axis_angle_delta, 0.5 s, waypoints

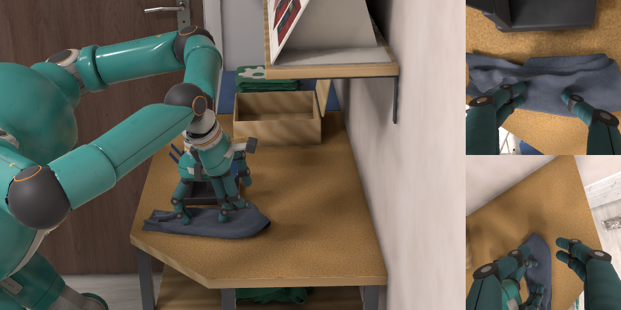R 564 -168 127, 34 35 -87, -8 -91 -40, 39, tips 0 -29 145, 12 27 146, -12 28 147. L 470 -83 26, 1 1 -100, 100 2 1, 55, tips 0 37 146, 12 -36 147, -12 -36 147. Base. Camera 745 -1443 774, -14 90 -41, 99 13 -4

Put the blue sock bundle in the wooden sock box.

right position: 0.0 0.0 0.0; gripper: 3.9; thumb: 0.0 0.0 0.0; index: 0.0 0.0 0.0; middle: 0.0 0.0 0.0
left position: 0.0 0.0 -0.6; rotation: -0.56 -0.56 0.62 0.1; gripper: 3.5; thumb: 0.0 -0.5 0.0; index: 0.0 0.5 0.0; middle: 0.0 0.5 0.0
base: 0.0 0.0 0.0
